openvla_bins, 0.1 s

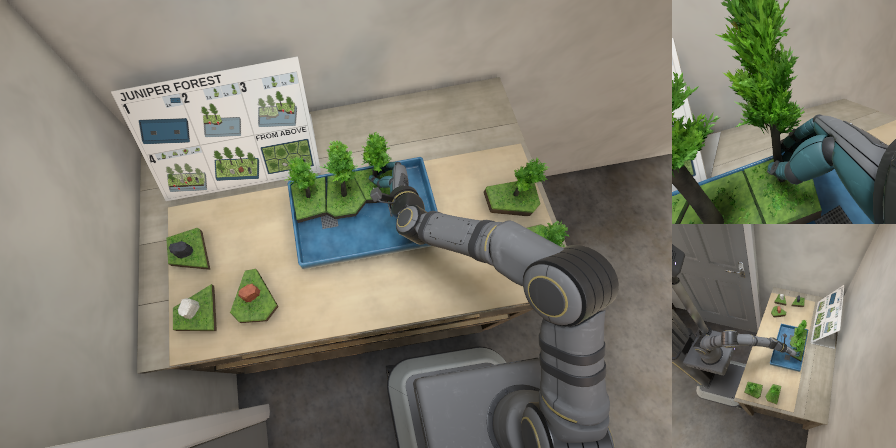R 94 -118 969, -60 -14 79, 53 -81 26, 9, tips 13 28 105, 18 49 106, 3 50 105. Base. Camera 961, -7 -36 -93

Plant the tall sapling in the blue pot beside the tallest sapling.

132 129 125 128 128 128 29 128 127 128 128 129 128 128 129 128 128 128 128
